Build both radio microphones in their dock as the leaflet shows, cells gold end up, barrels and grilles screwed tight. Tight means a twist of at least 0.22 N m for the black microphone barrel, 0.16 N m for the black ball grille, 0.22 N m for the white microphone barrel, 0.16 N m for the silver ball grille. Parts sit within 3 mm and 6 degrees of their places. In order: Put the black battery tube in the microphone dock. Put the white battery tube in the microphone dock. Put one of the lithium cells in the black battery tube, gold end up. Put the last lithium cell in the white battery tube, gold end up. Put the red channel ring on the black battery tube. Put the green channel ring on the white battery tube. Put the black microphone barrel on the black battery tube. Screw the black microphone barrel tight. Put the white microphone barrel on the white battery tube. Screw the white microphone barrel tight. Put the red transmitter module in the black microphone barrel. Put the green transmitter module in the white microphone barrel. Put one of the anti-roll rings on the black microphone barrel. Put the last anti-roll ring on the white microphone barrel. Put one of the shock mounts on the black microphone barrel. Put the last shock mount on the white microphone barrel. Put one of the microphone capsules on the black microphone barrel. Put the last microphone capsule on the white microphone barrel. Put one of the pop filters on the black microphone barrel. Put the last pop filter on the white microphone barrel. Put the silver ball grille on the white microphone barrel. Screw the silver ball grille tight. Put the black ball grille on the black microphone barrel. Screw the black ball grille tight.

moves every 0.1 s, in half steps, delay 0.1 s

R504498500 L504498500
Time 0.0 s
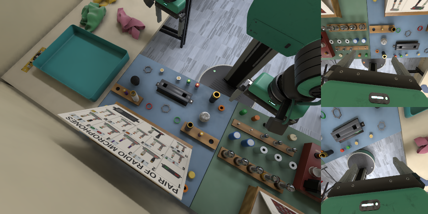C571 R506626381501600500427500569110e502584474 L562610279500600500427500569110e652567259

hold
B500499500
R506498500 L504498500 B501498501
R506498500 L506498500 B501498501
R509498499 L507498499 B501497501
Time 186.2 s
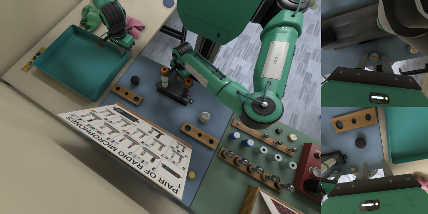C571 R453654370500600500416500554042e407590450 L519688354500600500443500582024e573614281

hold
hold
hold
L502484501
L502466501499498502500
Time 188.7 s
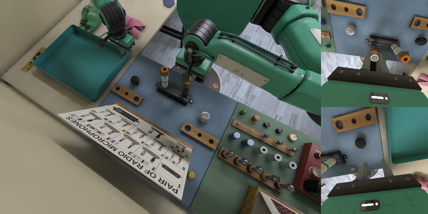C571 R453654370500600500416500554042e407590450 L524638324500600500416500554022e603587275

hold
R515504500 L508502508
R530514500 L510508513
R548524499 L511510511
R564530497 L508508508e503498499
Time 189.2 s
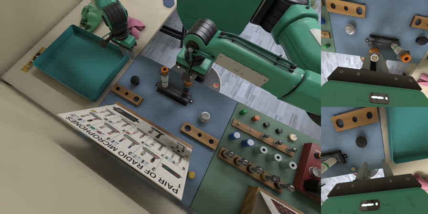C571 R457656370500600500416500554042e406590446 L524639325500600500416500554022e603587275

R578538496 L505506504
R584542496e504496413 L504506502
R586546497 L504508502
R586546497 L504508502
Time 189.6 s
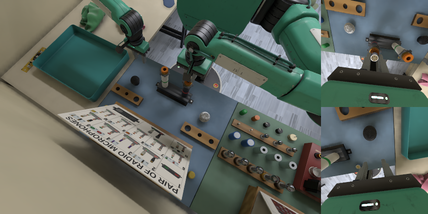C571 R475666369500600500416500554042e407590428 L525641326500600500416500554022e603587275

R586548497 L502510501
R581548497 L502510501
R568542498 L501508503
R549534501 L501504503
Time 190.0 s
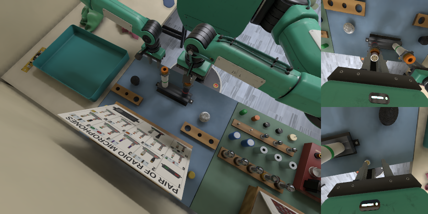C571 R491676369500600500416500554042e412596406 L525643326500600500416500554022e603589275

R530524502
R514516502
R506508500
R502504501
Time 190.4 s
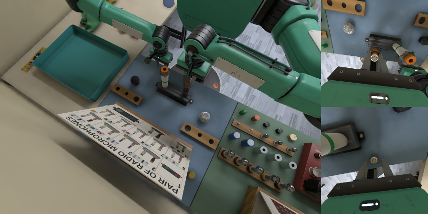C571 R496681369500600500416500554042e413599401 L525644326500600500416500554022e603589275

R502500501
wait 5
L501500503
hold
hold
R502516501e502506494 L501500503499500502517
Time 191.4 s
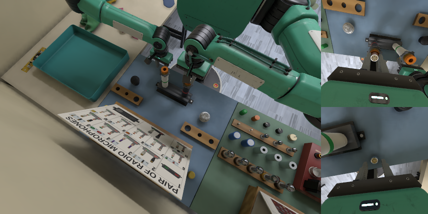C571 R496681368500600500416500554042e413599401 L525644326500600500416500554022e603589275

R502532501e504516491
R501532503 L502500501500500500500
R501520503
R501512503
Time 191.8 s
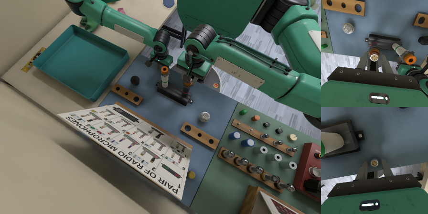C571 R496687368500600500416500554042e414602399 L525644326500600500416500554039e603589275

R502506501499500502460 L501496503
R502502501499500502460 L501482503
R502500501500500500470 L503466499500502500500
L508458486500508500500
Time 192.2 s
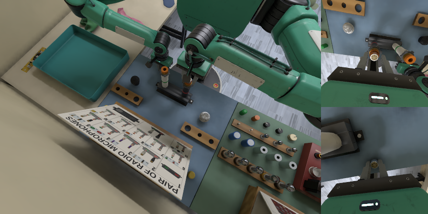C571 R496688368500600500416500554023e414603399 L525641326500600500416500554039e603587275

L518460468500514500511
L530482439500522500500
L541508413500526500500
L547528403500530500500
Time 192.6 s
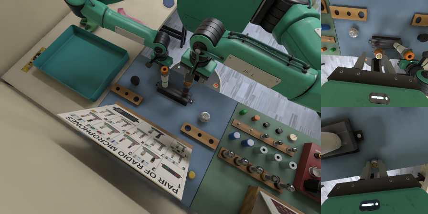C571 R496688369500600500416500554023e414603399 L529636316500600500424500565050e615589275

L547536405500530500500e579534503
L546540406498530499500e571532506
L544542406498530499500e566532508
L542544405498530499500e559532510
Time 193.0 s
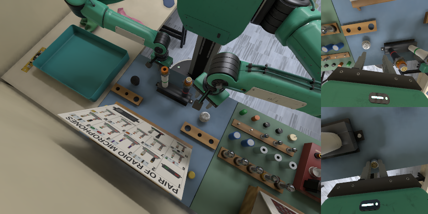C571 R496688368500600500416500554023e414603399 L539644295500600501440499580050e632596276

L542544405498530499500e552526511
L536542404498532499500
L530542404500532500500
L518544401499530502500
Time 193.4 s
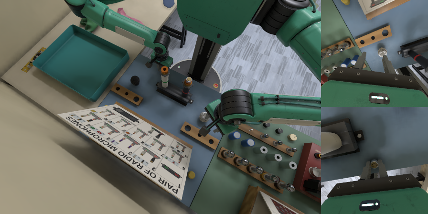C571 R496688368500600500416500554023e414603399 L547654274500600501460499592050e641602278

L508544399497530501500
L493544399498530499500
L479542400498530499500e452514486
L464542405497530501500e435512484
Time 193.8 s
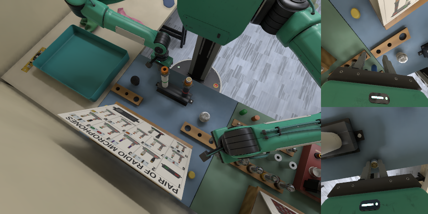C571 R497688368500600500416500554023e414603399 L548664252500600501482499598050e637606277

L451542410497530501500e420518484
L435544423498532499500e402524485
L423542440497530501500e394524488
L429538463500524506500e415526495
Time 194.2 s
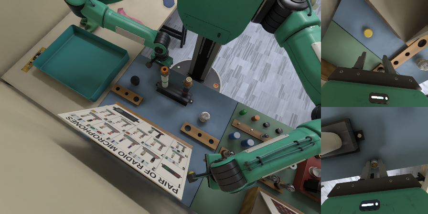C571 R496688368500600500416500554023e414603399 L537674233500600501505499600050e618611274

L444530483502518512500e444522498
L466522494502512510500
L480516500501506507500
L490508502
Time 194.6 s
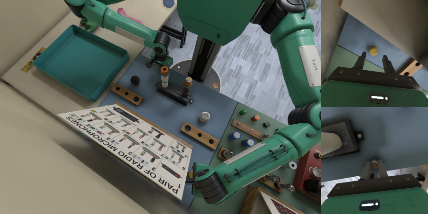C571 R496688368500600500416500554023e414603399 L528681229495600504517497599050e611614274

L497504503499502502500
L499500502
hold
hold
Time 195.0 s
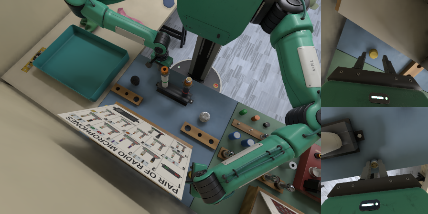C571 R496688368500600500416500554023e414603399 L527682229494600504518498598050e611615274

hold
hold
R498500504 L499496502
L499494502
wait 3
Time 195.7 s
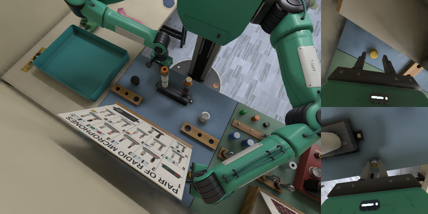C571 R496688369500600500416500554023e414603399 L527682229494600504518498598050e611615274

R501484503
R501462503
R500436500
R502414496
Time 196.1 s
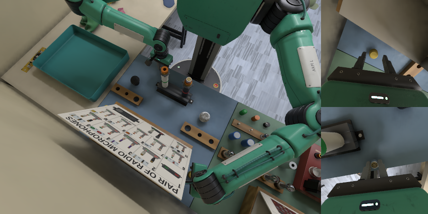C571 R496680368500600500416500554023e413598401 L527682229494600504518497598050e611615274

R503398493e503430514 L501498503
R504390484e505424513
R505390472e509428510
R506394459e513442501
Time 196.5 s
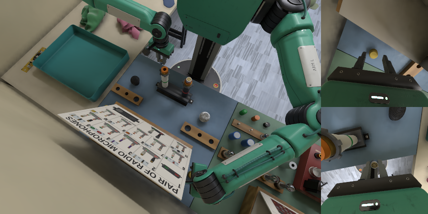C571 R497658365500600500416500554023e415583404 L527682229494600504518498598050e611614274

R506402444e517450490
R506410433e522456479
R508422423e527464468
R508436419e530474460
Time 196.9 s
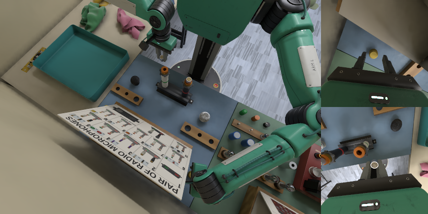C571 R498639351500600500416500554023e420573399 L527682229494600504518498598050e611614274

R506466435e522490464
R504496458498500499500e511504474
R501514481
R500516494
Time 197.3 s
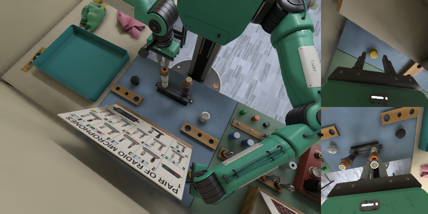C571 R499636340500600500416500554023e423572394 L527682229494600504518498598050e611614274

R500512500
R501506503
R501502503
hold
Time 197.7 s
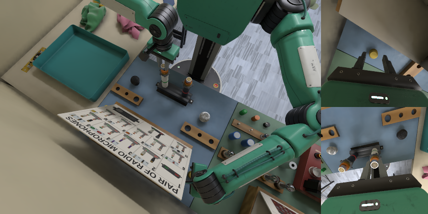C571 R499638340500600500416500554023e423573393 L527682229494600504518498598050e611614274

hold
hold
R503504508 L504520502
R507508514 L507542499500500500488
R507510514 L506540500
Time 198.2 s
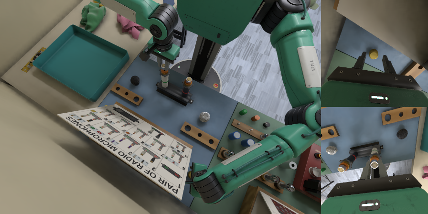C571 R500639341500600500416500554023e423573393 L528688228494600504518497598039e611617274

R505508509 L504522502
R502506505 L501508503
R500506504 L501504503
R500506504
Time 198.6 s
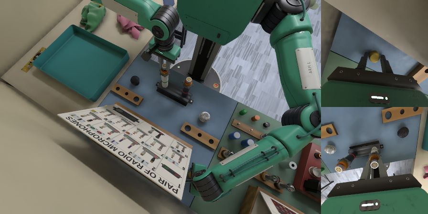C571 R500641342500600500416500554023e423574392 L528690228493600504518497598038e611619274

R499508502
R499510502
R501510503
R501508503
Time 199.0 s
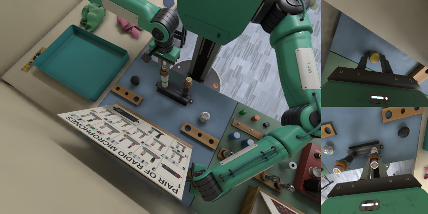C571 R500643342500600500416500554023e423575392 L528690228494600504518497598038e611619274

hold
hold
R499500502500500500516 L499498502498500499497
L499498502498500499496
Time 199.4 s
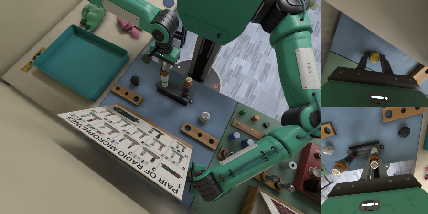C571 R500644342500600500416500554033e423576392 L528690228494600503518498598035e610619274

L501498503500500500500
L501498503500500500497
hold
L501498503500500500497
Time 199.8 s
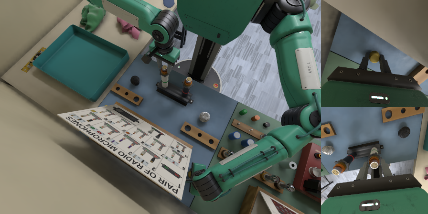C571 R500644342500600500416500554039e423576392 L528690228494600503518498598031e610619274

hold
hold
L499498502500500500496
L499498502500500500509
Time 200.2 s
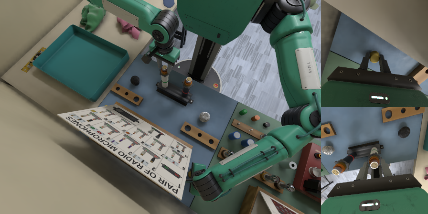C571 R500644342500600500416500554039e423576392 L528690228494600504518498598028e610619274

L499498502500500500497
L501498503500500500509
R501496503
R501482503
R499468502500502500500
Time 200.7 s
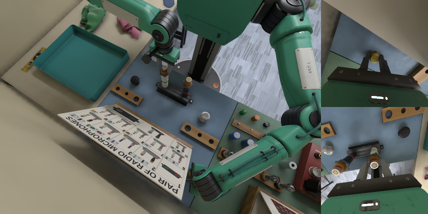C571 R500642342500600500416500554039e423575392 L528690228494600504518498598028e610619274

R487460501500510500500
R470462498500520500500e490484528
R448482495500528500500e481494540
R427504493500532500511e474510546 L499496502
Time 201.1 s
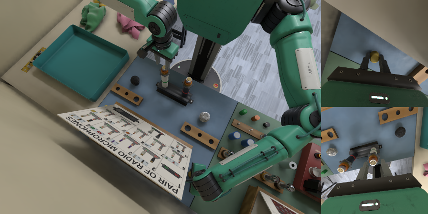C571 R496636341500600500422500562039e421572398 L528690228494600504518498598028e610619274

R417522491500534500500e470522546 L501484503499498497500
R419532492500536500500 L507468505499494497500
R421538493499536502500 L528458510498488495500
R422538493499536502500 L552452520496482494500
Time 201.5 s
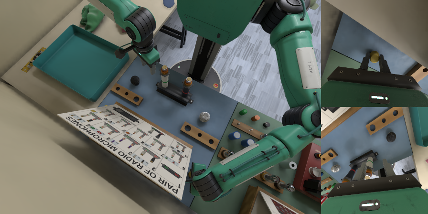C571 R479641339501600500441500581050e415577407 L529686229495600503514498599028e613616274

R423538492499536502500 L566450539498476495500
R423538492499536502500 L568450559501472498500e579474507
R423540492498536499500 L560450575501472498500e578472511
R423540492498536499500 L545450588501470498500e564478512
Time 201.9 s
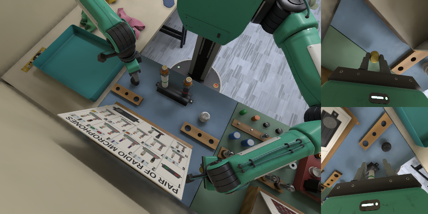C571 R460651336500600500468500595050e411583415 L544674240498600500494500600028e631610275

R421540491499536502500 L533454596503470499500e554482512
R421538486499534502500e493518510 L522450598503470499500
R420544484500522500500e496520500 L509452602503470499500
R415546475499510502500e497524492 L496450602503470499500
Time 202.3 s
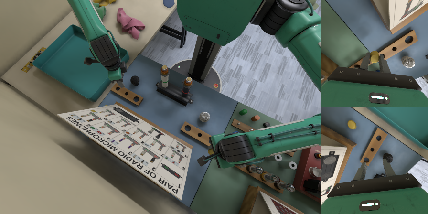C571 R445659333501600500489500599050e409588418 L549665258499600500474500597028e642604278

R417552465e500532478 L484452600503470499500
R424552453e506532461 L472450597501470498500
R437552439e512528446 L464452596501470498500
R449548431 L460452596502472501500
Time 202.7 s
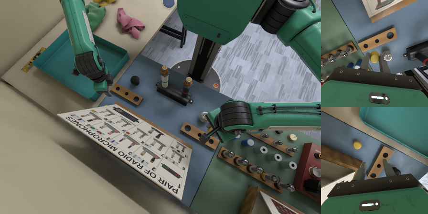C571 R428670324500600500492500600050e410594411 L545655279500600499453500588028e637600277

R464542437 L456452594502472501500
R477536451 L456452594500470500500
R490526472498500499500 L453454595501470498500
R497516488 L454454594500470500500
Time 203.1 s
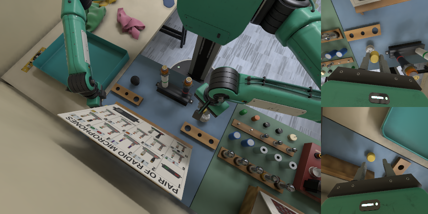C571 R420680311501600500492500600050e413600401 L535644301500600499433501574028e623594275

R499508497 L456456594502470501500
R503504499 L457458591502472501500
L466470575500478500500
R502498501 L475484555500484500500
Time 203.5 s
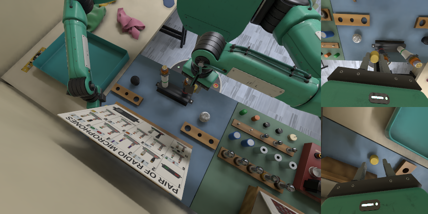C571 R420682311501600500492500600050e413601401 L526637318500600499420501560028e607587275

L486494533502490501500
L493500517502494501500
L499502508500496500500
L500502504
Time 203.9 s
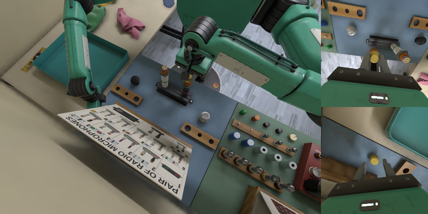C571 R420682311501600500492500600050e413601401 L523636324501600500416501554028e602587275

hold
L502500501
hold
hold
hold
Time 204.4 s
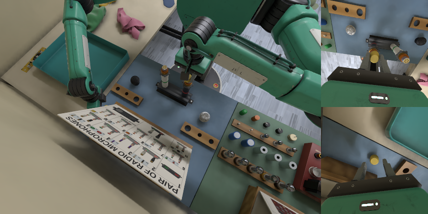C571 R420682311501600500492500600050e413601401 L523636324501600500416501554028e601587275

hold
hold
R504496502 L504500500
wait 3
R502520501 L506502507498500506500
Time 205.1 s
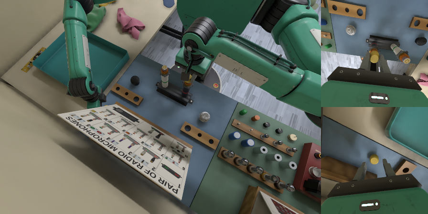C571 R420682311501600500492500600050e413601401 L523637324501600499416501554028e602587275

R502538501500500500497 L511506511494500508500
R504536502 L511508511495500507500
R504522500499498502497 L506506507496500505500
R502512501 L505506504498500504500
